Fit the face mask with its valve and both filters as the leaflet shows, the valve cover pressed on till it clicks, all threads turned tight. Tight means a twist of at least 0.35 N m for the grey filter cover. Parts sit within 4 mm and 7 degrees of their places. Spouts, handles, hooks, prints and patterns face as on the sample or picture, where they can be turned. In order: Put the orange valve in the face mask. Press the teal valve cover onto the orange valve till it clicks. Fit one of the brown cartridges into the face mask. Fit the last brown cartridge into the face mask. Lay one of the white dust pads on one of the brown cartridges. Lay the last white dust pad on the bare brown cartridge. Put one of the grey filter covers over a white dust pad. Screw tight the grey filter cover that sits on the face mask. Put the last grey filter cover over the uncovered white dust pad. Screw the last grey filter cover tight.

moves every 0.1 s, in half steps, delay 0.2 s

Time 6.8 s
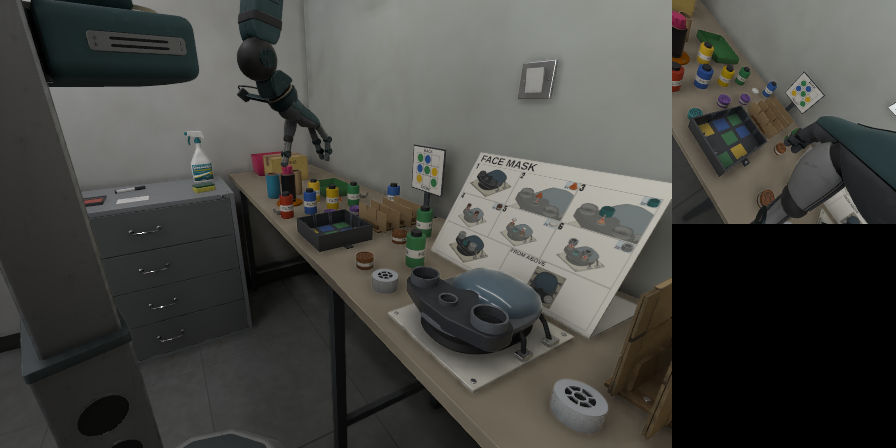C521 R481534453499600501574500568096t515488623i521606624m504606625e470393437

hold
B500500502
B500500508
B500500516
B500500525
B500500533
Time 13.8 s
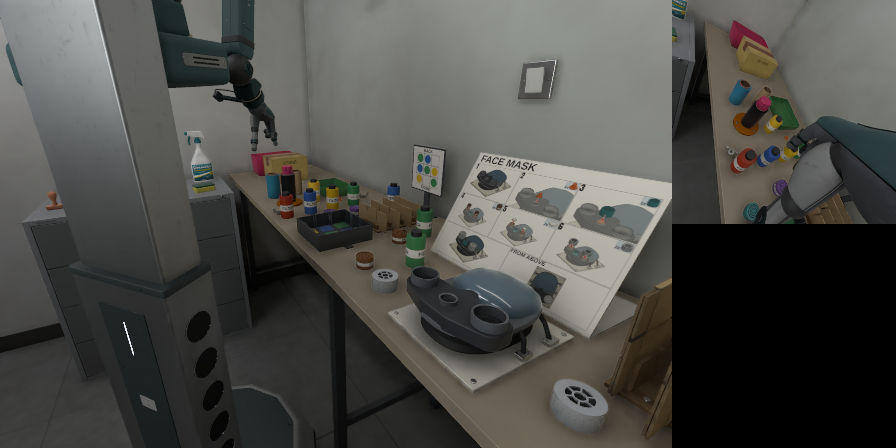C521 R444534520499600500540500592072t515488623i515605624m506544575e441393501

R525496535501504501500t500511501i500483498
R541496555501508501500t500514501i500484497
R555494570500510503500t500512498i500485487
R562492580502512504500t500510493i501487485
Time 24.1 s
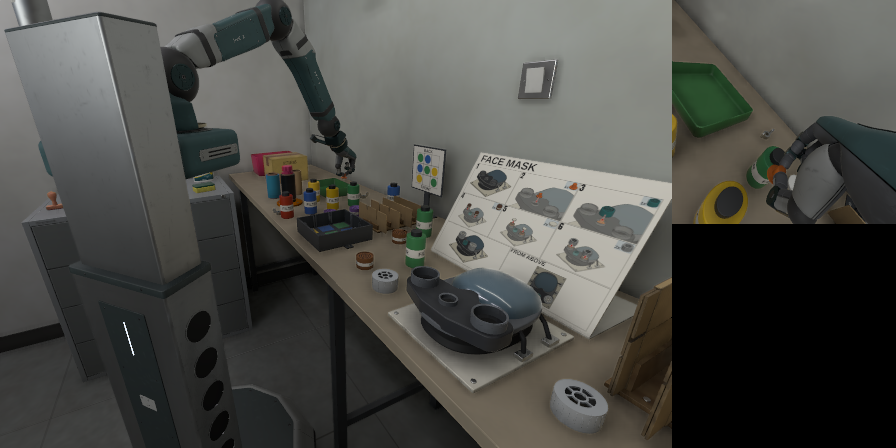C521 R509572566492599510574500567001t518534606i519556608m507544563e462448497

R523500387499518499500
R523502387499518501500
R526502387499520501500
R525500389500520500500
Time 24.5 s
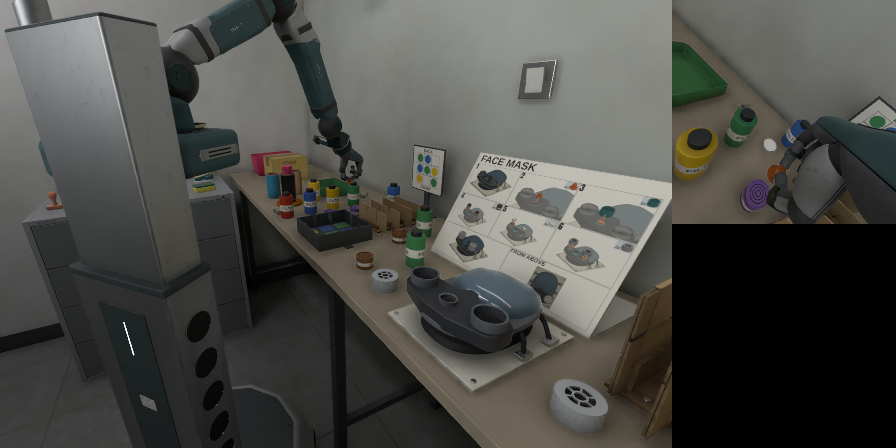C521 R513572542493599511582500557001t518534606i519556608m507544563e467441487

R523500387500520500500
R525500386499522501500
R525500386499522501500
R526500387500524500500
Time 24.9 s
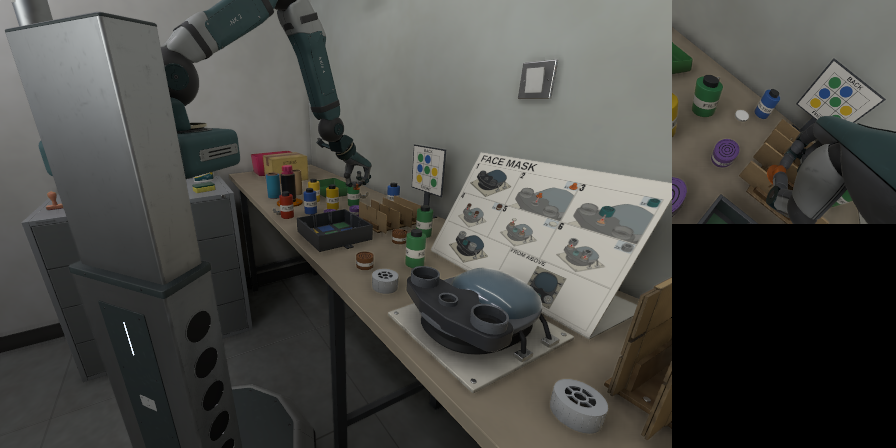C521 R518572518495599512590500543001t518534606i519556608m507544563e471437477

R523500387500524500500
R525500386497524500500
R525500386499526499500
R525500386500526500500
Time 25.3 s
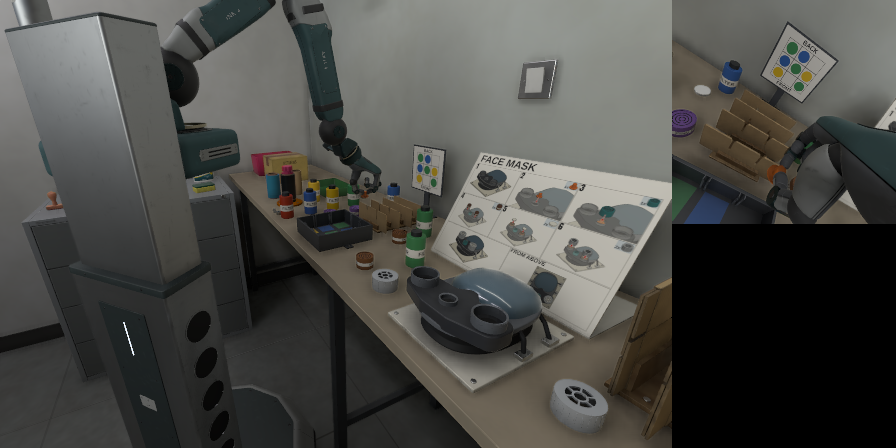C521 R523572495497599512596500526001t518534606i519556608m507544563e476435465

R525500386500526500500
R523500385499528501500
R522500386500528500500
R522500386499526499500
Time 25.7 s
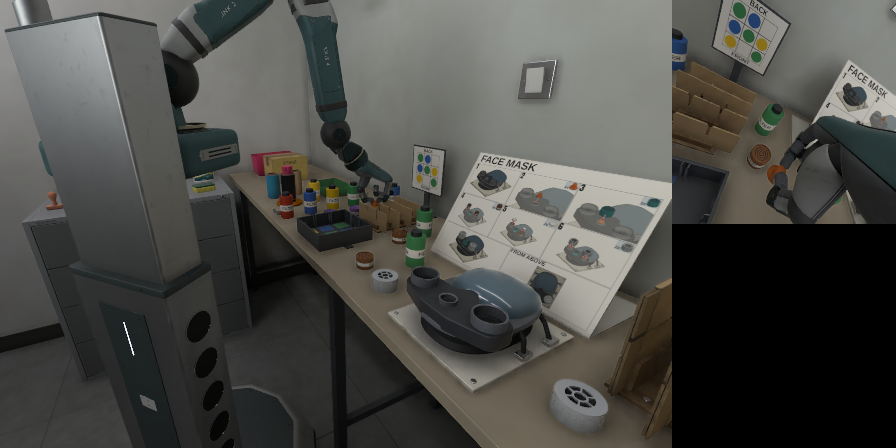C521 R528572471499599513600500507001t518534606i519556608m507544563e479434452

R520500385497526500500
R522500383499526501500
R523498385500526500500
R522498386499526499500
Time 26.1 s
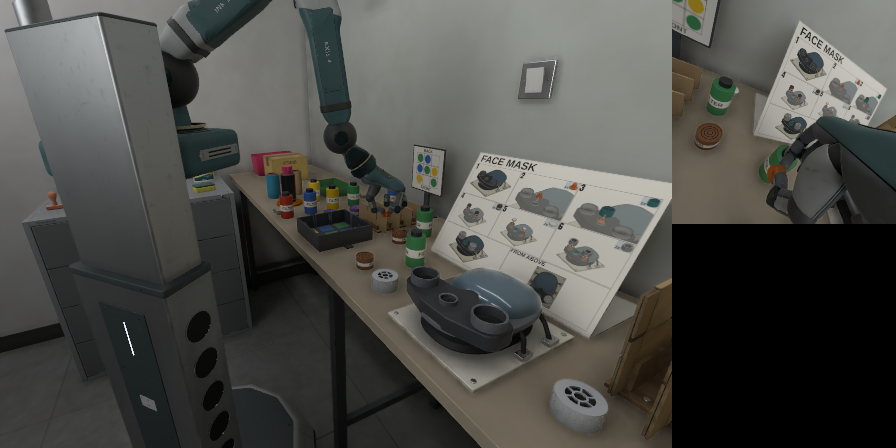C521 R532572447501599512599500486001t518534606i519556608m507544563e481434439

R520500385499526499500
R520500385500524500500
R522500386500524500500
R520500385499522499500
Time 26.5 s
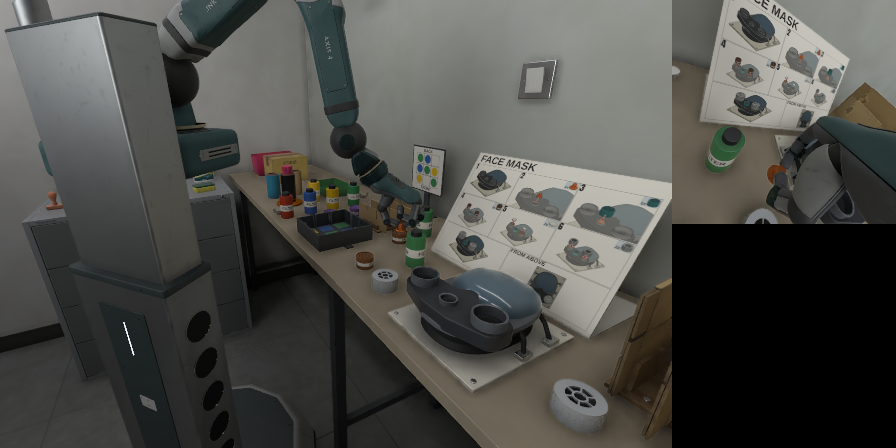C521 R537572424504599512595500467001t518534606i519556608m507544563e481436426

R519500386499520499500
R519500389500520500500
R519502389500520500500
R518506396500518500500
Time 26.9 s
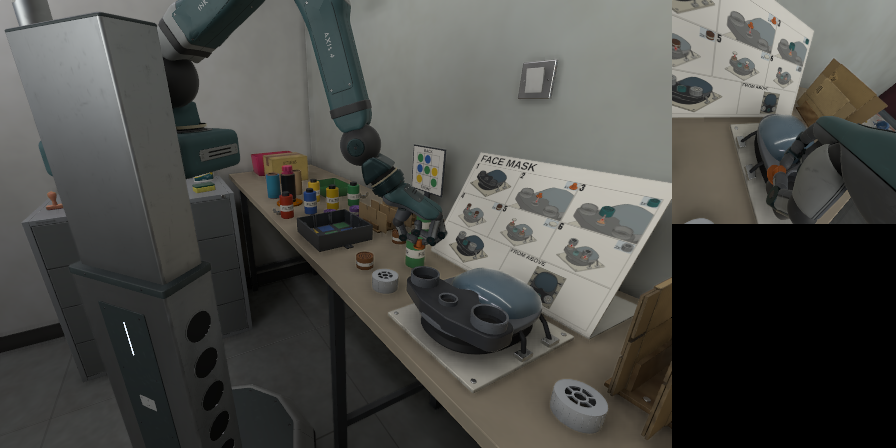C521 R542572400506599511588500452001t518534606i519556608m507544563e480439415

R515508405499514499500
R512512423499512499500
R508516447500508500500
R503514470
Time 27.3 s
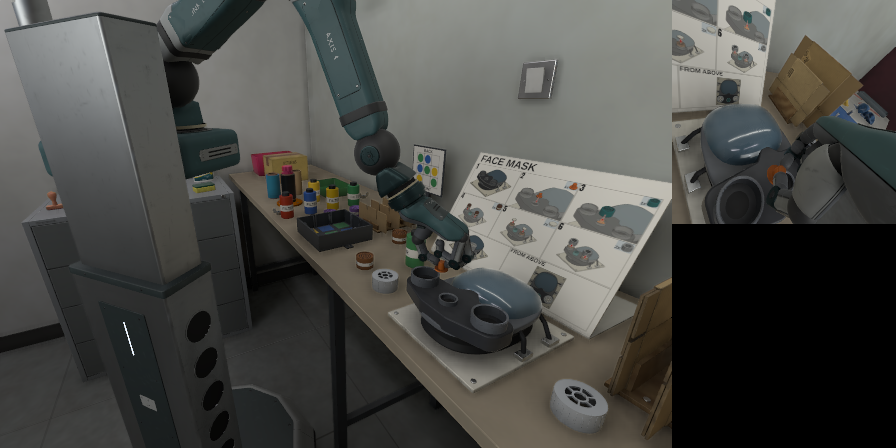C521 R546573379507599510581500441001t518534606i519556608m507544563e480444406

hold
R498500496499500499500
hold
hold
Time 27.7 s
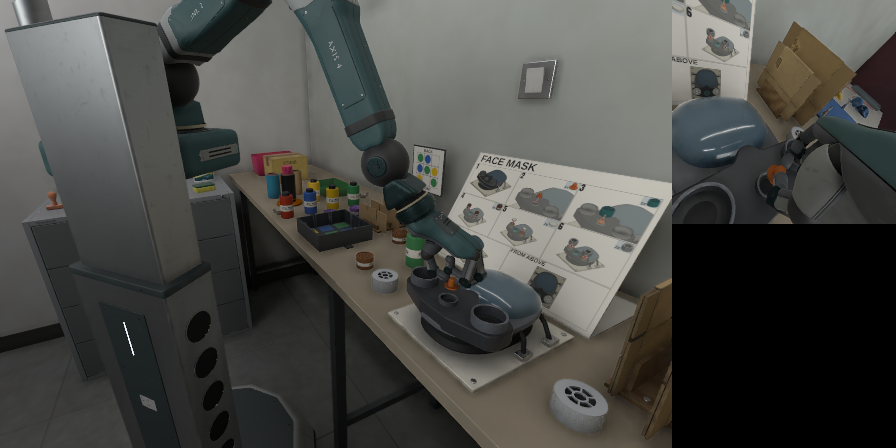C521 R547575374507599510579500439001t518534606i519556608m507544563e480447404

hold
R497514500
R497526500
R497528500
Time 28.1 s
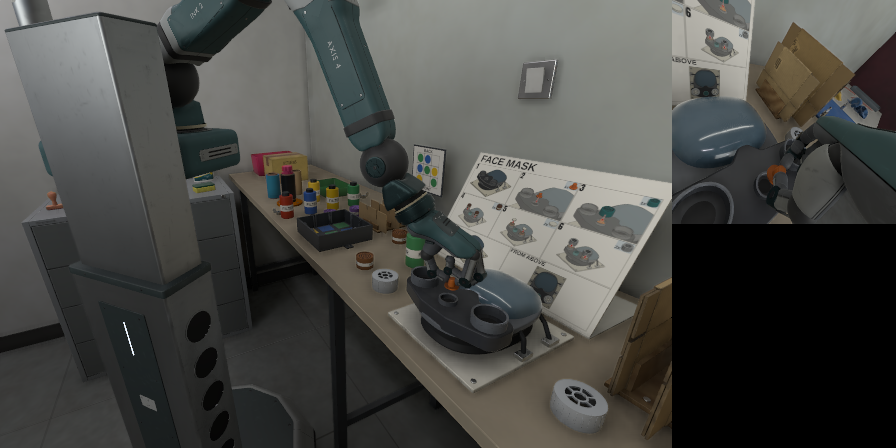C521 R547576374507599509579500439001t518534606i519556608m507544563e480447403

R499522499
R499518499
R499514499
R500510500
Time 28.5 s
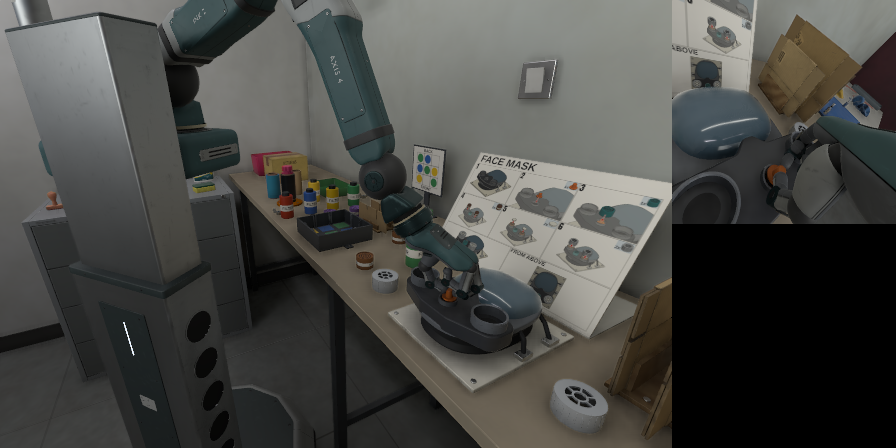C521 R546582373507599509579500439001t518534606i519556608m507544563e482451402

R500512500
hold
hold
hold
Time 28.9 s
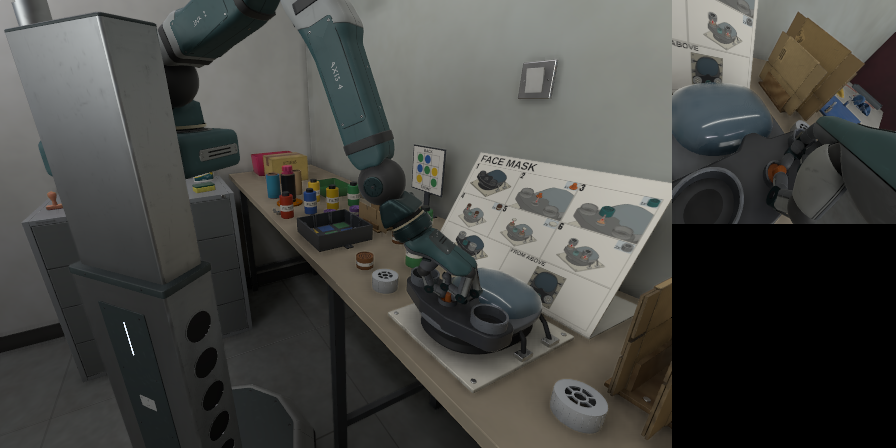C521 R546583373508599509579500439001t518534606i519556607m507544563e483453402

R500502500t500502499i500497499
R500498500t499500500i500499500
R500488500t500498500i500502500
R500478500t500496500i500504500
R500472503499496501500i500503499
R499474504494492503500t500499500i499504500m500499504
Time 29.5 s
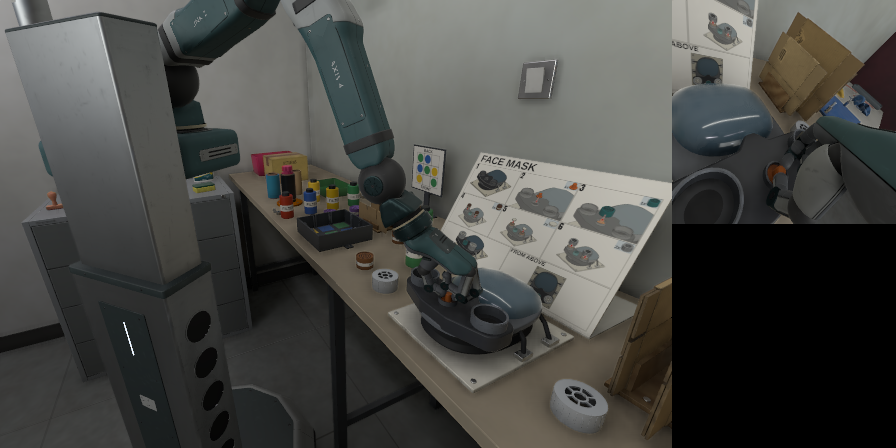C521 R546581373507599509579500439003t517533606i519557608m507544563e482451402

R500480503494492503500t500501500m500499506
R501486501497494503500m500500506
R501494501m500500506
Rm500500505
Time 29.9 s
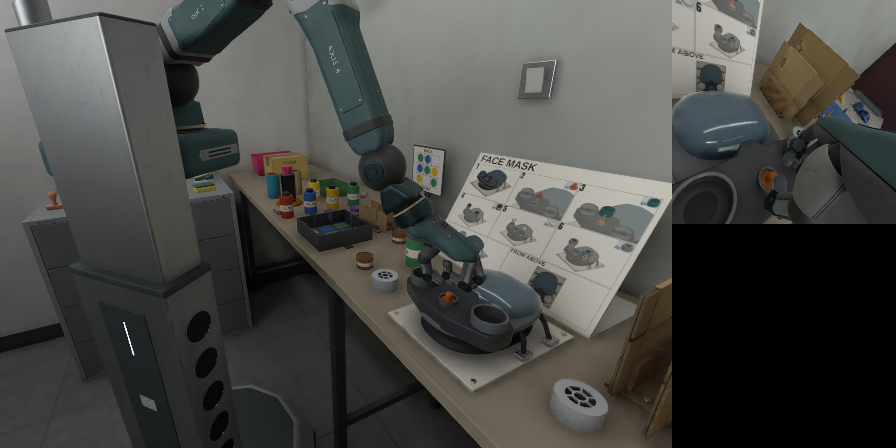C521 R546576374505600507582499443006t517531606i518562608m507543567e480447404

Rm500500502
Rm500500502
Rt500505500i500495500
R499500501497498500500
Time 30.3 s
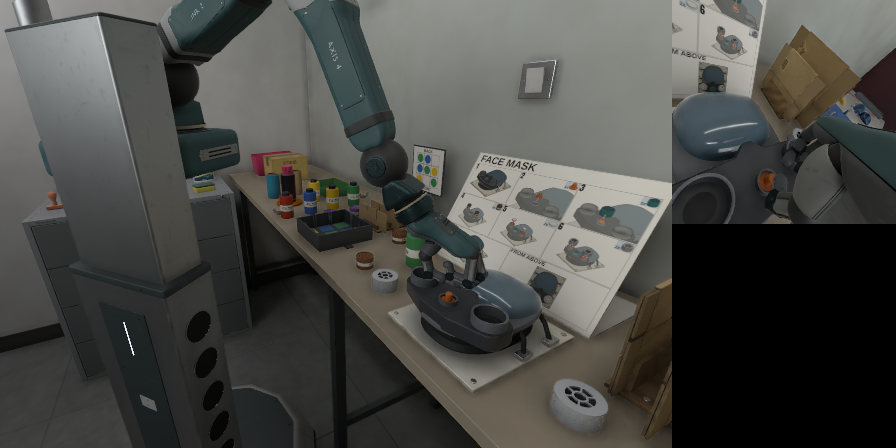C521 R546576374505600507583500444006t517531606i518562608m507543572e480447404

R499502501496494502500i501495500
R500504500496494502500t500502500i501495500
R500506500497494503500i501495500
R500506500496492504500t500501500i500495500
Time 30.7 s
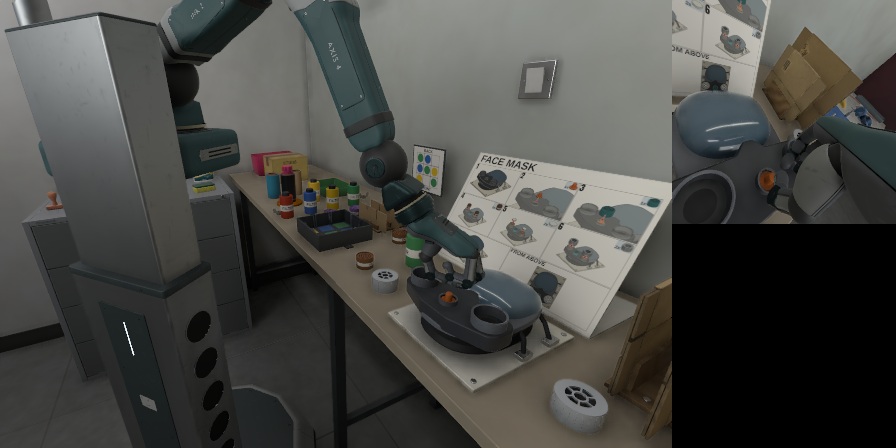C521 R546576374504600504584499446000t517536606i519556608m507543574e480447404

R501506501494492503500t500500499i500497499
R501504501494492503500t501507496i501492495m500500498
R500506500494492503500t502515491i503486490m500500497
R500510500t503519488i504483487m500500497
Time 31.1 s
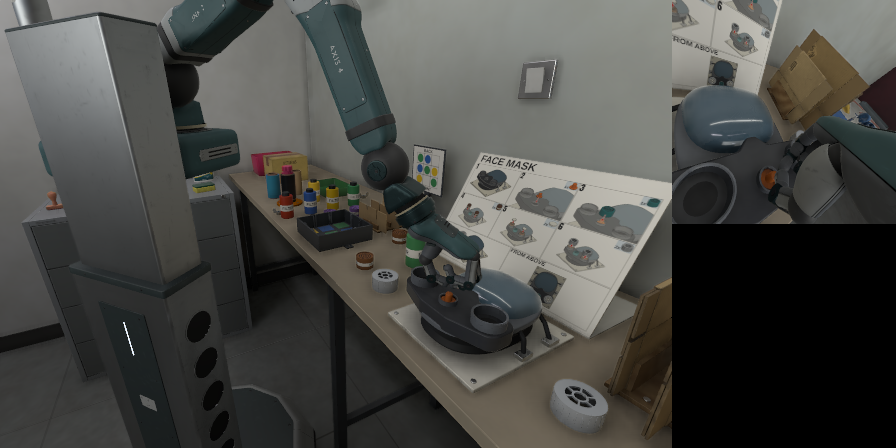C521 R546578374501600501587500451000t518538605i519550607m507543573e481448404

R500512500t502516491i503486491m500500497
R500514500t501512494i502490494m500500497
R500516500t501508496i501494496m500500497
R500516500t501503498i501499498m500500497
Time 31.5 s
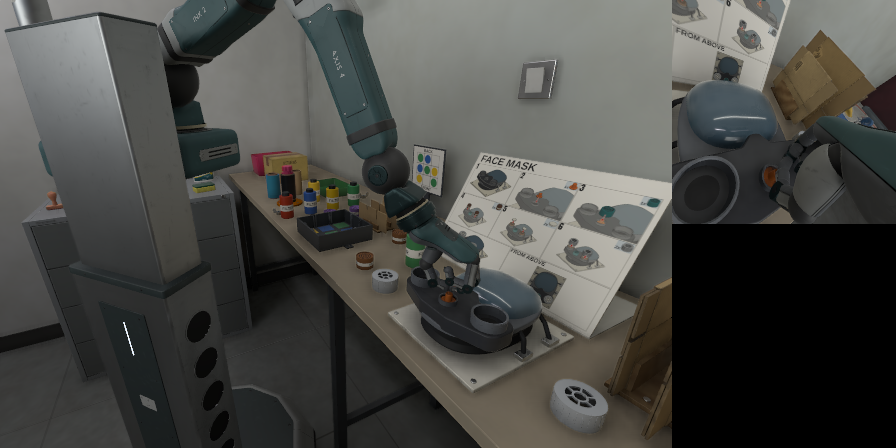C521 R546580374500600500588500453000t518540606i520549607m507543569e482450403

R500518500t500504498i500498498m500500497
R499522501t502512494i501491494m500500497
R500524500t503518489i503485490m500501498
Rt503519489i503484489m500501498
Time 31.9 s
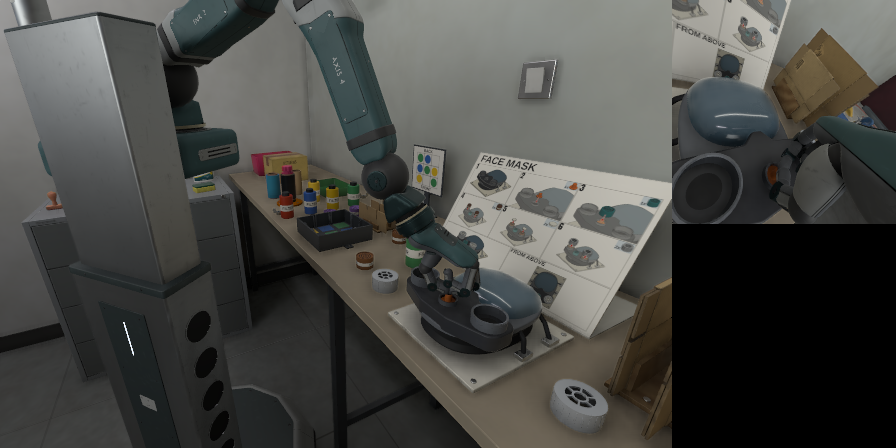C521 R546581374501600500588499453000t517540604i520550605m507543565e483451403

R499524499t504520489i504483489
Rm500501499
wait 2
R500512500t503518491i503486491m500500501
R500500500t502508496i501496497m499501503
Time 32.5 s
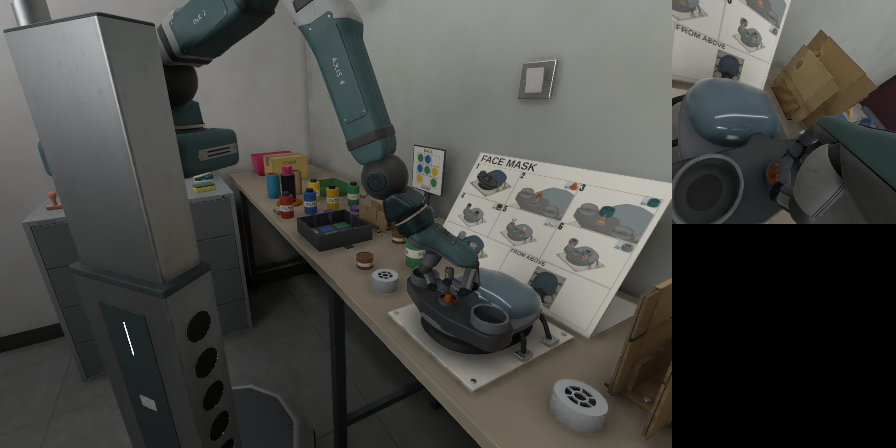C521 R547581374502600499588498453000t517539604i520550605m507545563e483452403

R500496500t501496501i499508501m500499506
R500494500t500491503i498512502m500499509
R499480499t500491503m500499508
R499466499t500495501m500500502
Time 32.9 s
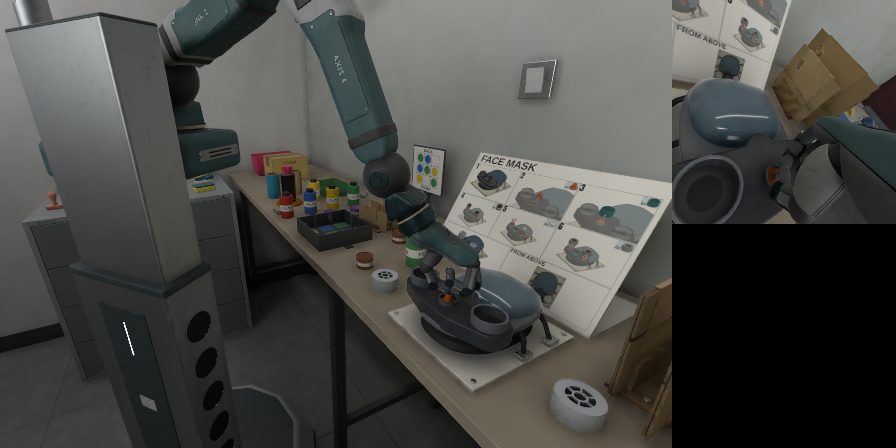C521 R547581374501600500588500453000t518537606i519556607m507544569e482450404

R500452500m500500502
R500442500
R500448500
R499464501
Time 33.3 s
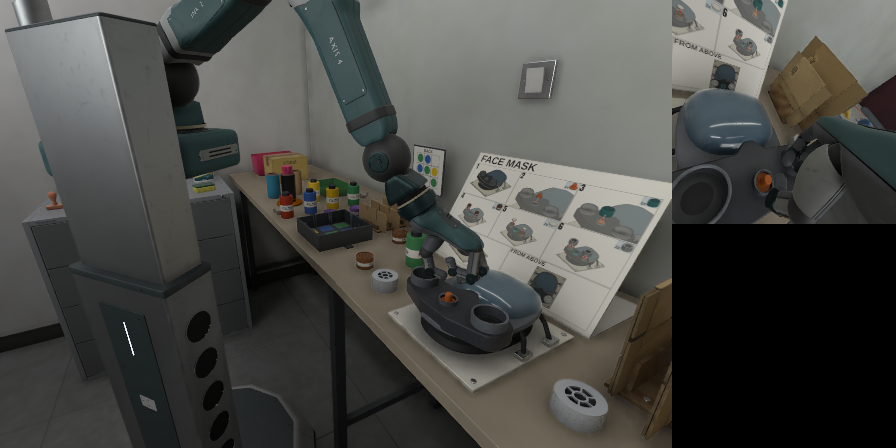C521 R547571374501600500588499453006t518532607i518562608m507544574e479443405

R501482501
hold
R500500500
hold
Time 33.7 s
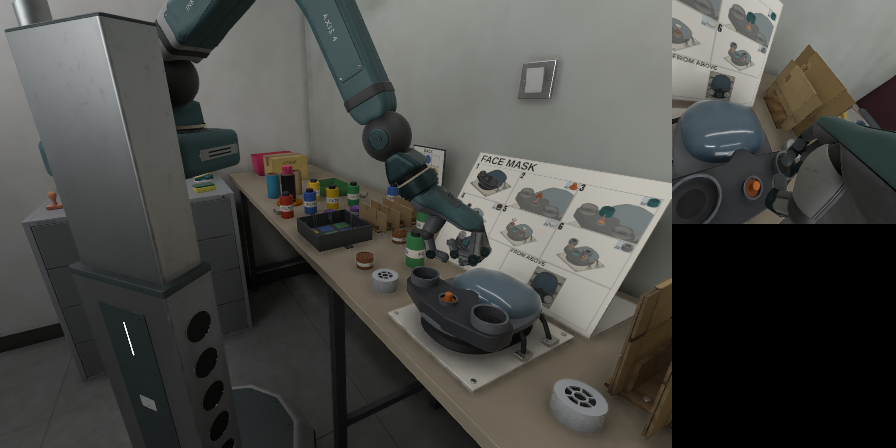C521 R546566374500600500588500453006t518532607i518562608m507544574e477440406

hold
Rt500497504i499505506m499500504
Rt500485514i499518515m499505523
Rt500471517i501533516m497528543
Rt500466512i503536508m496551543
Rt499472503i504523501m496551526
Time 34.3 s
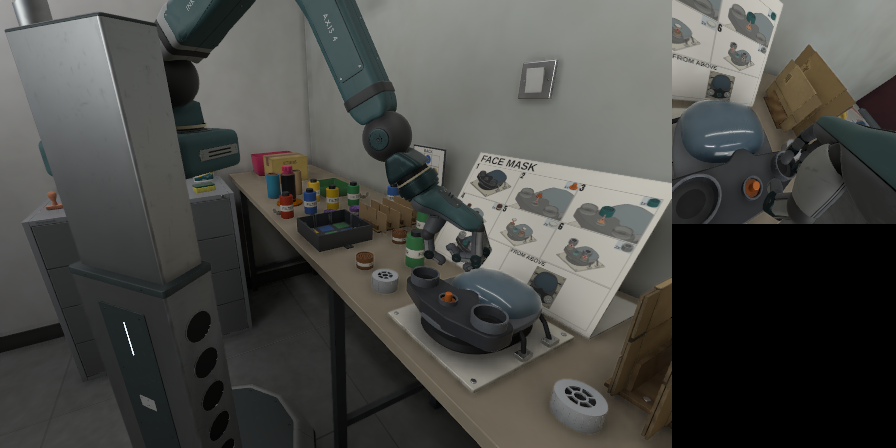C521 R547566374501600500588500453033t518517620i517582624m505549600e477440406

Rt498484499i503510499m502536508
Rt498492498m502518500
hold
hold
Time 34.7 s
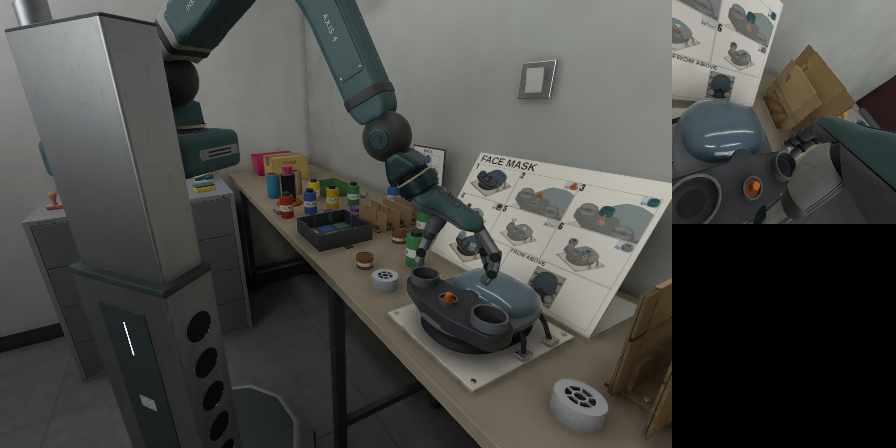C521 R547566374501600500588500453096t516489623i521604625m503603626e477440406

R491500519500498500500t499505501i500497500m500496500
R480500539500496500500t499518501i500489500m500487500
R467500562501494499500t500517501m500487500
R459502579500492497500t500514500i500492499m500488500
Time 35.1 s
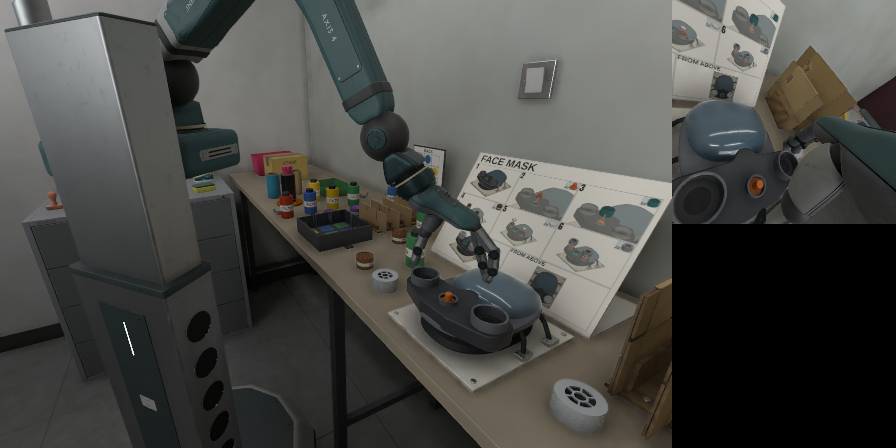C521 R545566378501600500589499455090t515495624i521598627m504601625e476438408

R453502591500488497500i500491499m500488500
R451504596501488499500i500499500m500497500
R449504598503486500500t500514500i500493500m500498500
R450502601501486499500t500504500m500495500
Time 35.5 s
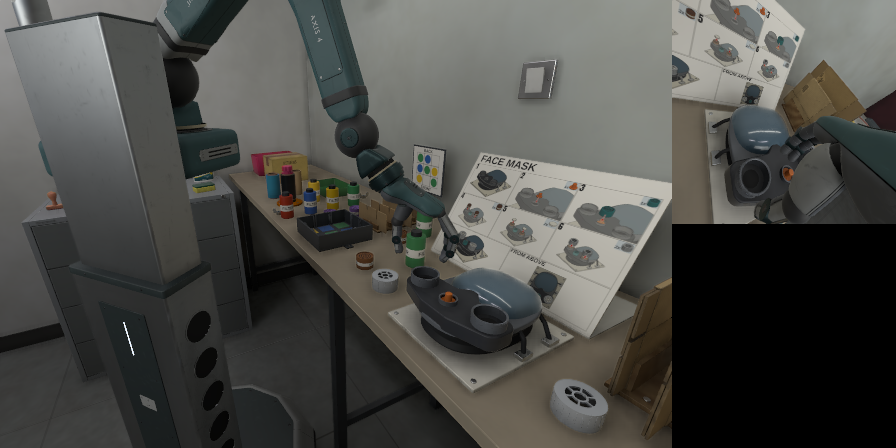C521 R535567396503600500592498462064t515508624i521587625m504586625e475433415

R452502601503484497500m500495500
R454504602501482499500t500498500i500499500m500499500
R455504603503480500500t500498500i500499500m500498500
R460502605503480500500
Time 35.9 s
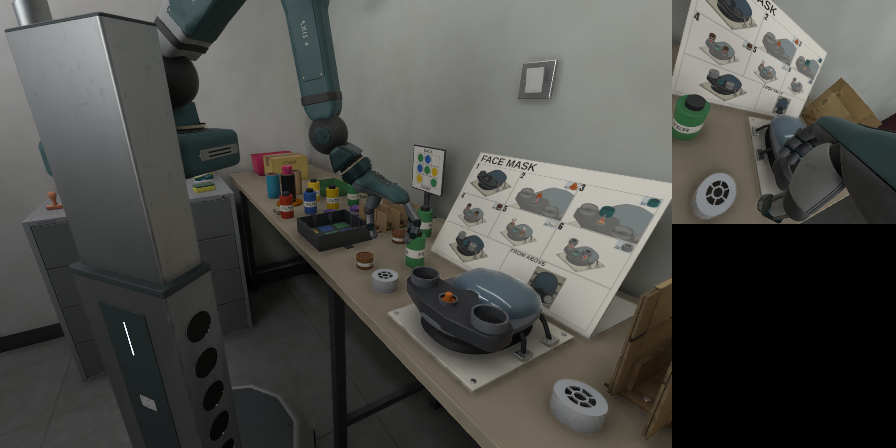C521 R524567417504600502596496474055t515513624i521583625m504583625e475430425

R464502606504478498500
R465504607503474497500
R468504610503472500500
R471504610503472500500
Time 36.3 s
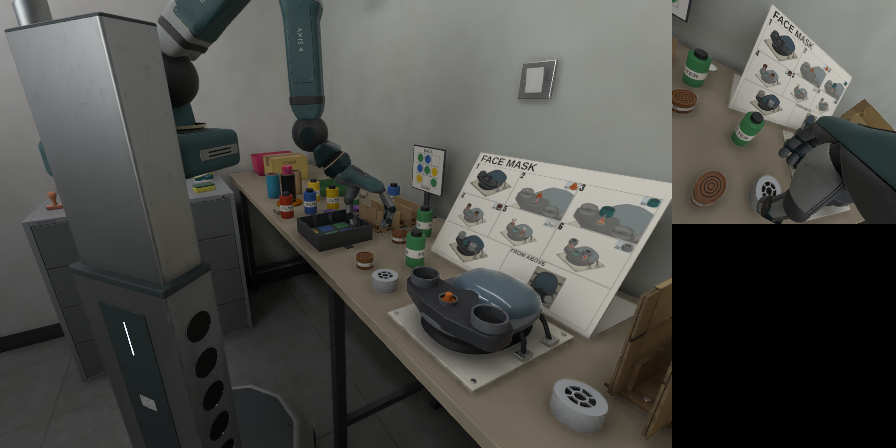C521 R515568439505600504599495490055t515512624i521582625m504581625e476429436

R471502610504472498500
R468502610504472498500
R467502611504470498500
R463504610503470500500
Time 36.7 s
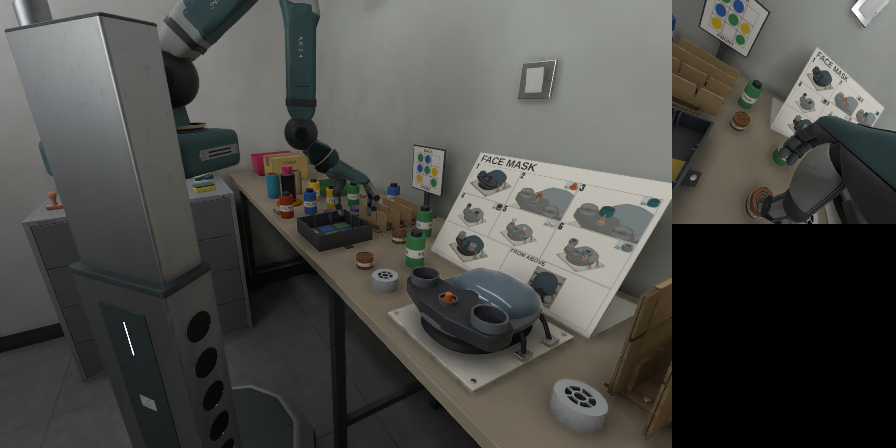C521 R509568462505600507599494511055t515512624i521582625m504581625e475429450

R458504606503470500500
R454504605503470500500
R448502602504470501500
R441502601504470501500
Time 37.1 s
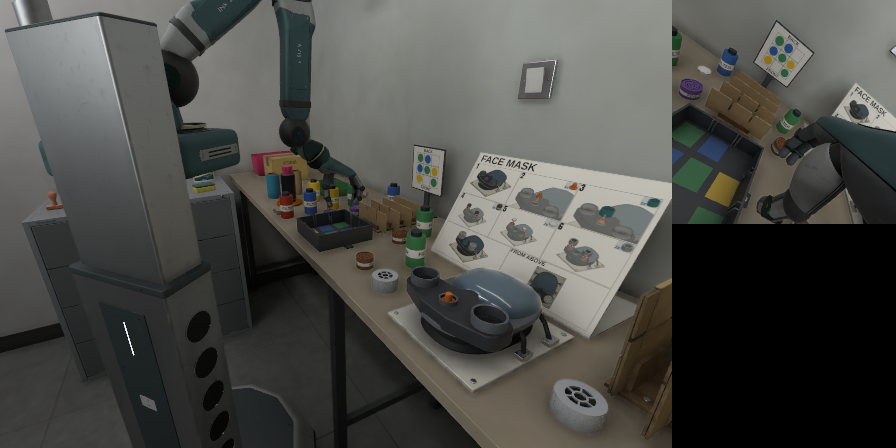C521 R500569483504600509594494533055t515512624i521582625m504581625e471430465

R437504597504470501500
R434504594503470500500
R431504591506470500500
R428510586504472501500
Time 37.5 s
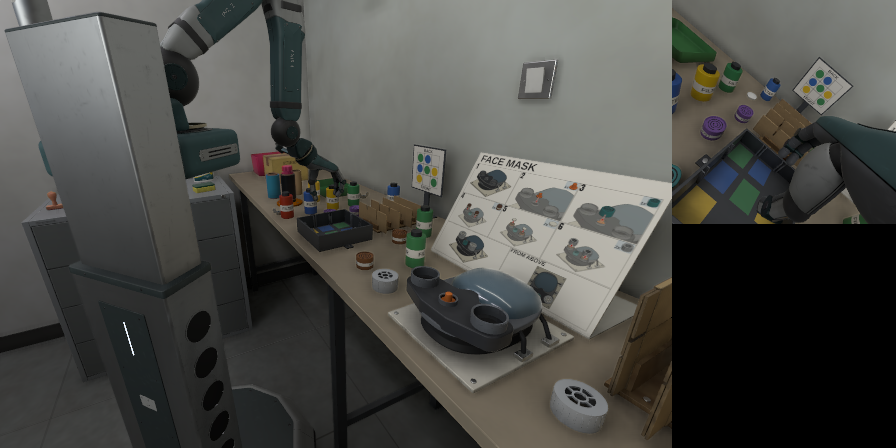C521 R487569503501599512584493553055t515512624i521582625m504581625e464431478

R427526572504474501500
R432542555503478500500
R454560531501486501500
R476568514501494501500
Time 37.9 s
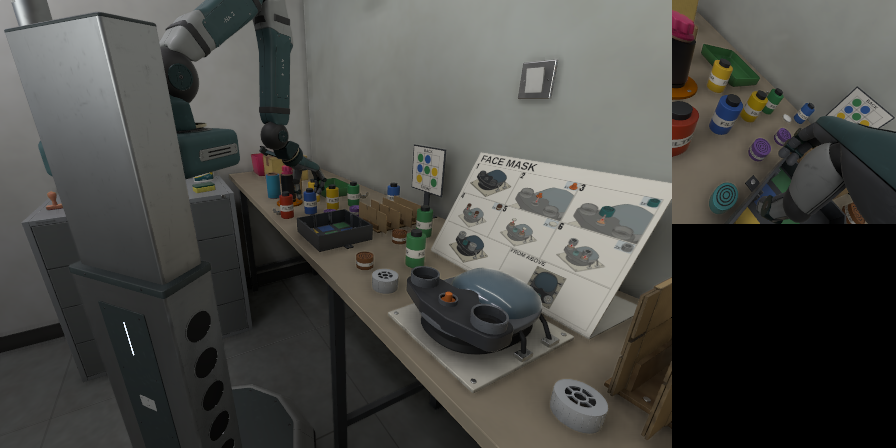C521 R473575518498599514573492568055t515512624i521582625m504581625e458437492

R490558505
R497540503
R499520501
hold
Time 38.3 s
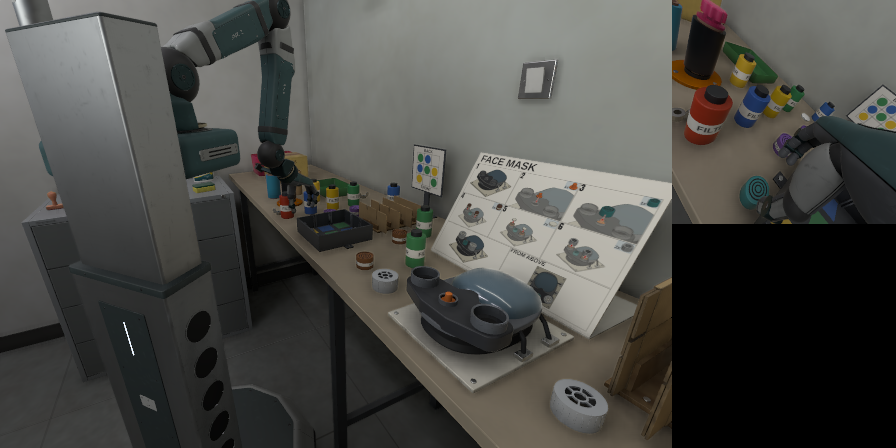C521 R470587520498599514571492570055t515512624i521582625m504581625e461450500

hold
hold
R501518501
R502536504
R502542504
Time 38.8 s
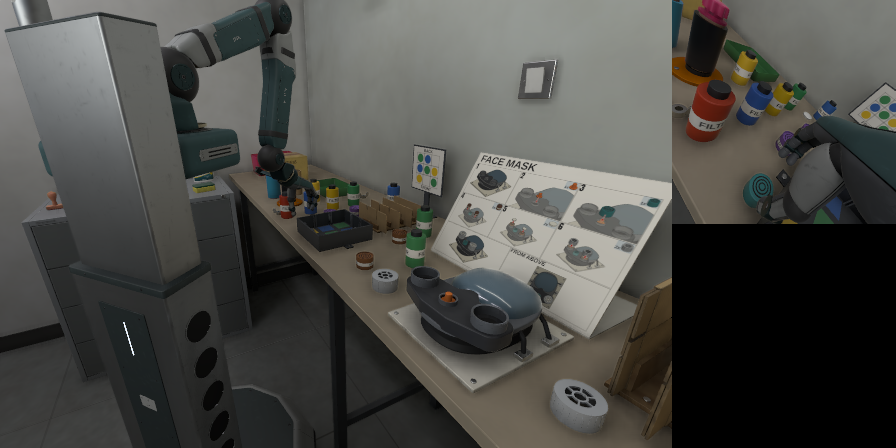C521 R470588520498599515571492570055t515512624i521582625m504581625e461452501

R500538503
R499532501
R500526503
R500516500
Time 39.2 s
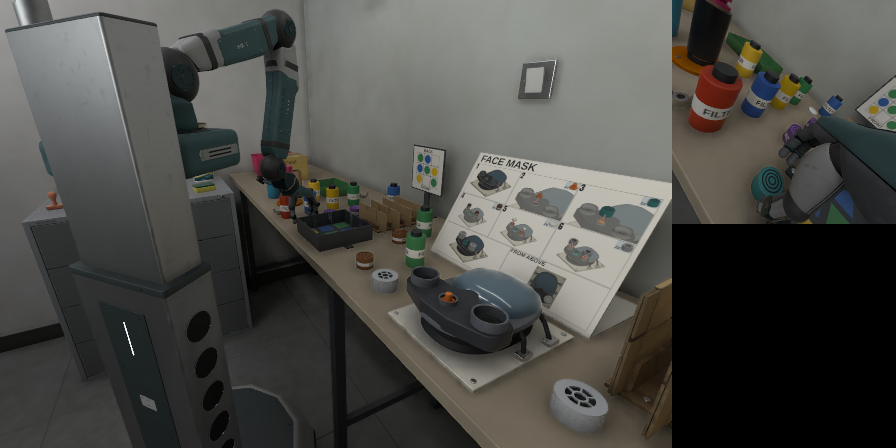C521 R470596521497599515571492570055t515512624i521582625m504581625e463461503

R500506500
hold
R500498500500500500500
hold
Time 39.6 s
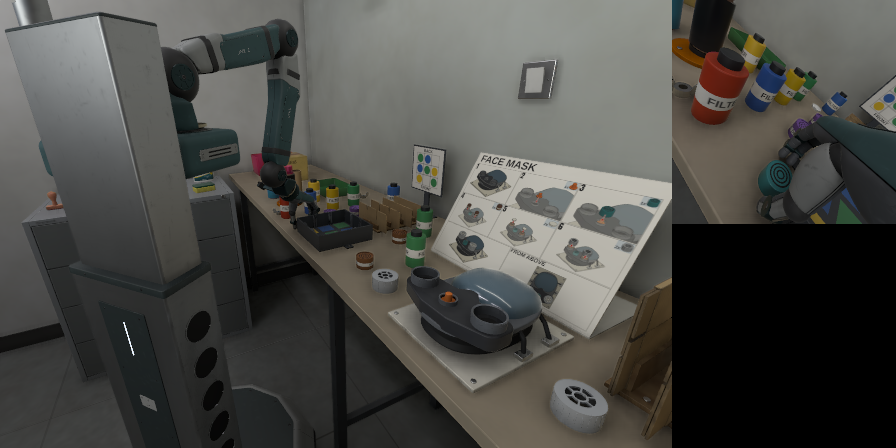C521 R470599521497599515571492570055t515512624i521582625m504581625e464464504

R500500500
Rt500505500i501495500m500495500
hold
Rt500505500i500495500m500495500
Rt500504500i500495500m500495500
Rt500504500i500495500m500495500
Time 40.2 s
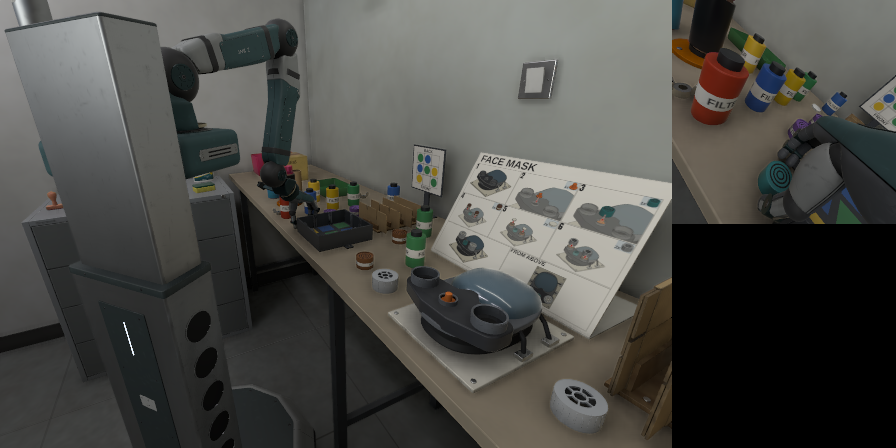C521 R470599521497599515571492570047t515516624i521578625m504577625e464463504

Ri500495500m500495500
Rt500504500i500495500m500495500
Ri500495500m500495500
Rt500499500i500499500m500495500
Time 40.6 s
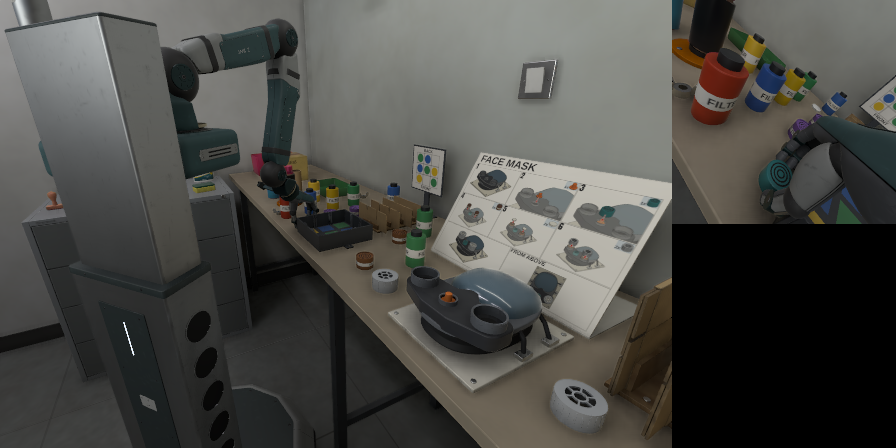C521 R470599521497599515571492570037t515520624i521572625m504571625e464463504

Rt500504499i500498499m500499499
Rt501510499i500495499m500499499
Rt501515497i499492498m500498498
Rm500497499
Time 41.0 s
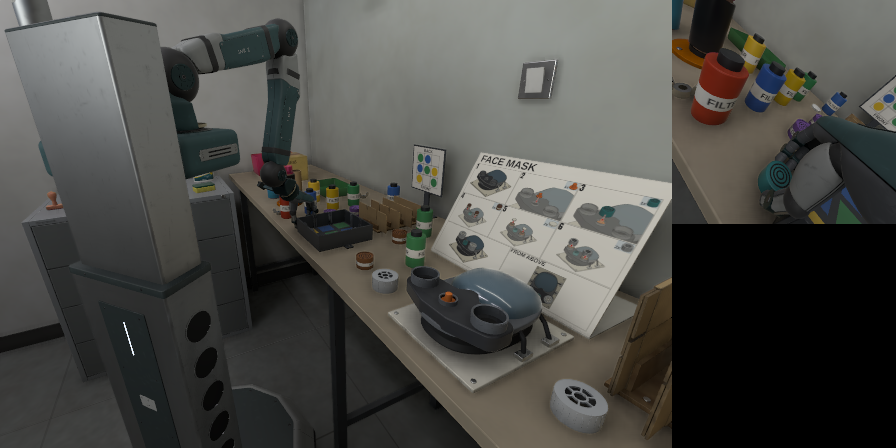C521 R470599521497599515571492570035t515520624i521569625m504569625e464463504

Ri499491498m500495499
hold
hold
R500482500i500491498
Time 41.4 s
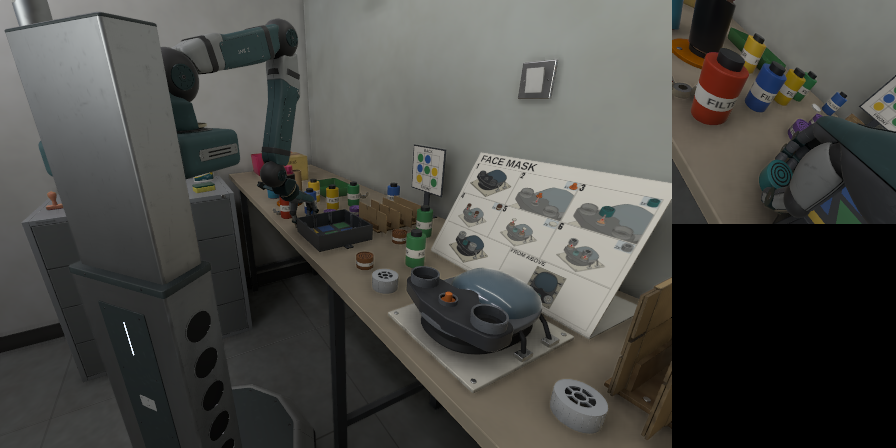C521 R470599521497599515571492570033t515522624i521569625m504569625e464463504

R500462497
R500448497
R503440497
R506434500500502500500
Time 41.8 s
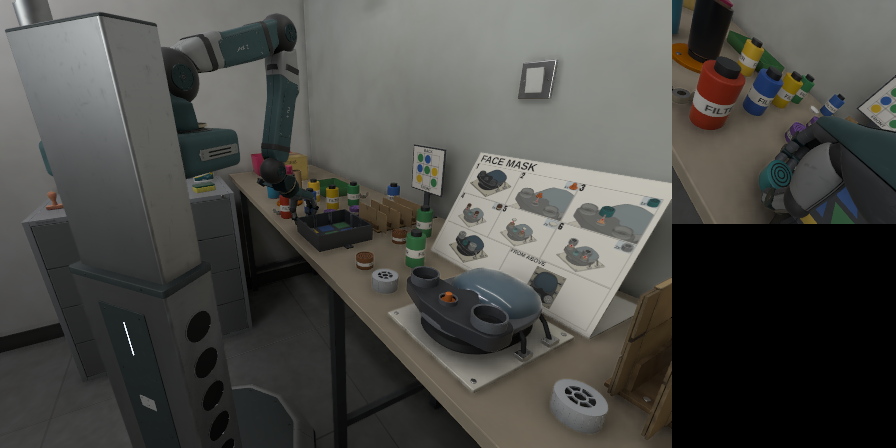C521 R470594521497599515571492570032t515522624i521569625m504569625e462456502

R507430501
R514424500500504500500
R527422492500508500500
R546442466500516500500
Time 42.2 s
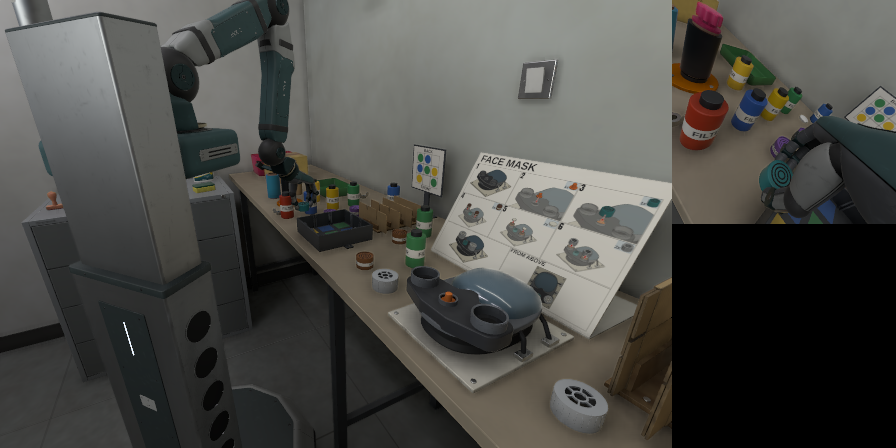C521 R471579521498599515572491569032t515522624i521569625m504569625e458440494

R563468438500524500500
R572486423500530500500
R574494415500532500500
R569498411500532500500
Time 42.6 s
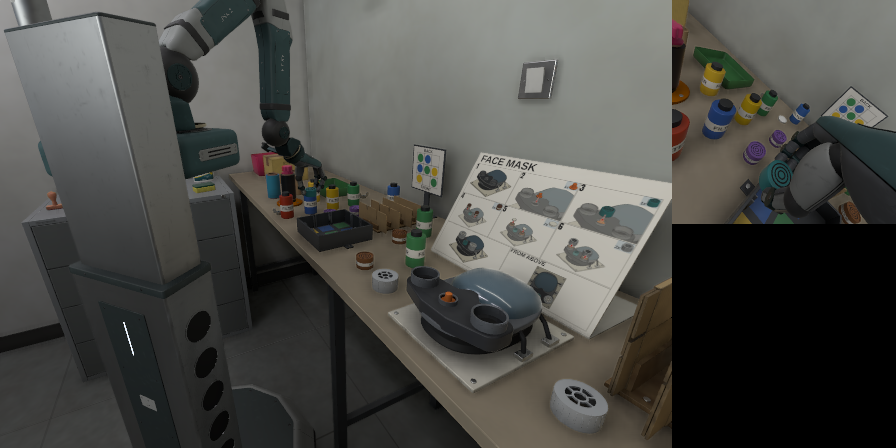C521 R482569512500599515581491558032t515522624i521569625m504569625e461431482

R565500407499532499500
R562500405499532499500
R559500402499532499500
R553502399499532499500
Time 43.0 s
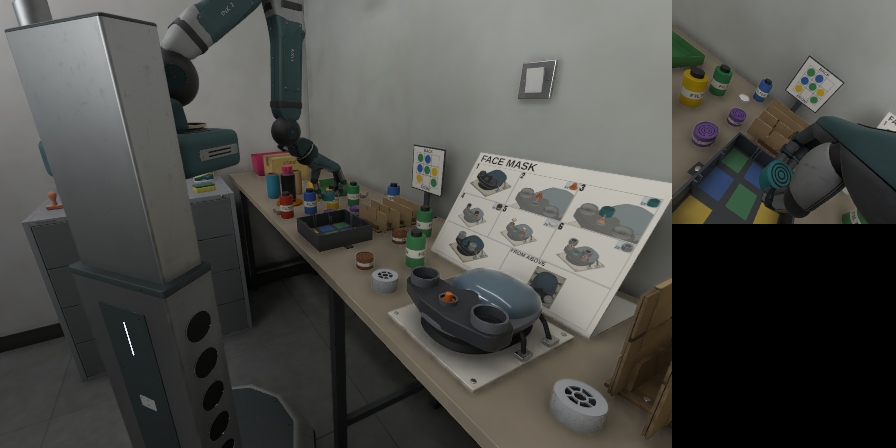C521 R496568493503599515592491537032t515522624i521569625m504569625e469431469

R548502397499532499500
R542502394500532500500
R539500391500532500500
R535500390499532499500
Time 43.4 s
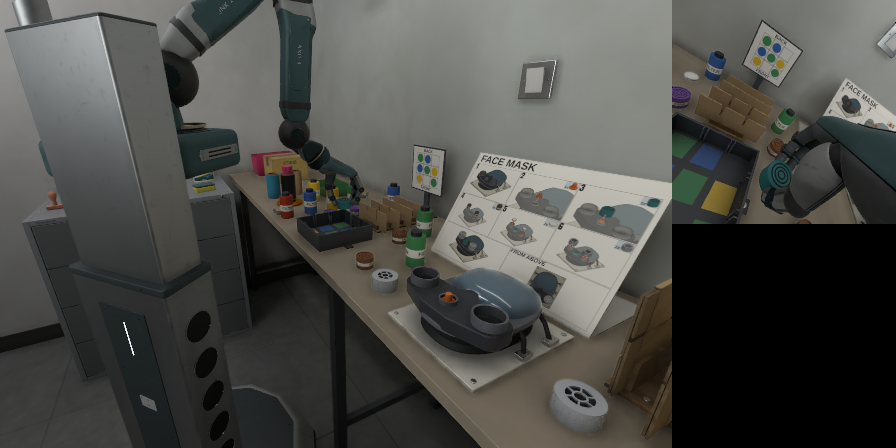C521 R506568473507599514599491515032t515522624i521569625m504569625e475431456

R530500389497530500500
R527502389497530500500t500513498
R527502389500532500500
R530500389500530500500
